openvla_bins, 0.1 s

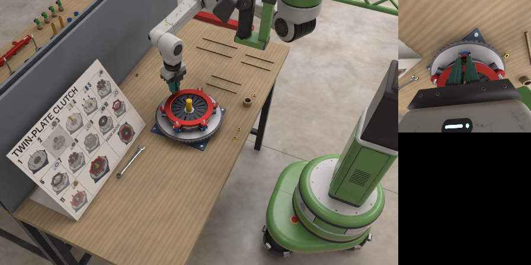R -102 -182 1599, 0 62 79, 77 -51 40, 12. Base. Camera 1250, 0 -62 -79

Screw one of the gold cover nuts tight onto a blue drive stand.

128 128 128 128 128 128 76 128 128 128
